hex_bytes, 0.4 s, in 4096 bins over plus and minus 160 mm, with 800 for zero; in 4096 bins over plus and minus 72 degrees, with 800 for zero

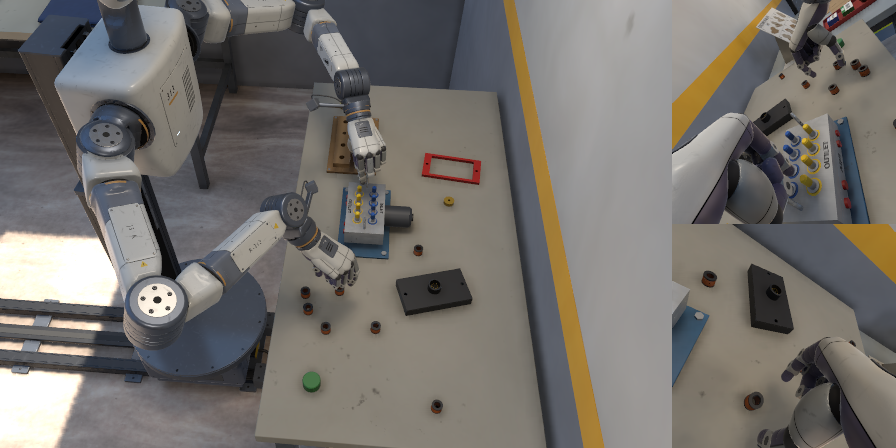R 3 1074 732, 0 100 0, 94 0 -34, 39, tips 15 7 125, 15 79 125, 6 44 74, -10 40 66, -21 39 60. L 64 1034 993, 7 97 -24, -26 25 93, 0, tips 21 -44 80, 16 -53 126, 6 -44 74, -10 -40 66, -22 -39 59. Base. Camera 1144, 0 77 63, 100 0 0

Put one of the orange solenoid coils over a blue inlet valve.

8068088AF800800800BA77FF8198008007DC80180080080080080080080080080080979164778A8057FFFFF8008008008178717EA800800800800800800800800800800800800
